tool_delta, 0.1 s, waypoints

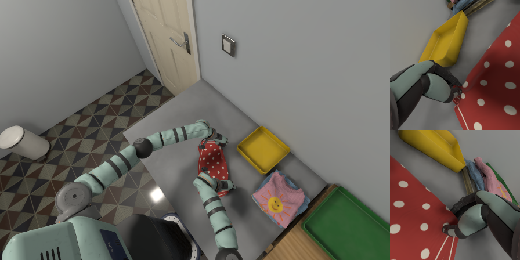R 54 964 184, 3 100 0, 100 -3 2, 26, tips 13 20 105, 18 59 105, 4 59 105. L 42 960 410, 0 100 0, -100 0 5, 0, tips 11 -38 102, 17 -46 105, 3 -45 104. Base. Camera 983, -10 88 47, 99 11 0

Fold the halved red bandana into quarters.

R500505500501500498507t500496500i500503500m500503500 L500500500t504481490i500517492m501507497
